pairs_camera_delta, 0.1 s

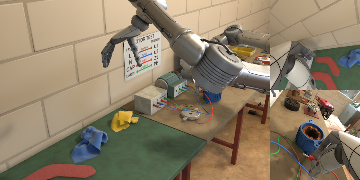R 418 15 1747, -2 87 50, 92 -19 36, 0, tips 18 42 121, 19 62 123, 7 48 68, -11 46 60. L -44 -101 1012, 2 91 41, 100 1 -7, 104, tips 9 10 133, 25 -112 135, 6 -113 135, -11 -113 131. Camera 833, -2 -91 -41

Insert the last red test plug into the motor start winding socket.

R: position x=-44 y=-1 z=+26 rotation rx=+0.0 ry=-13.0 rz=-5.2 thumb thumb_x=+3 thumb_y=+31 thumb_z=-17 index index_x=+7 index_y=-30 index_z=-22 middle middle_x=+0 middle_y=+0 middle_z=+0 ring ring_x=+0 ring_y=-1 ring_z=+1 | L: position x=+0 y=+0 z=+0
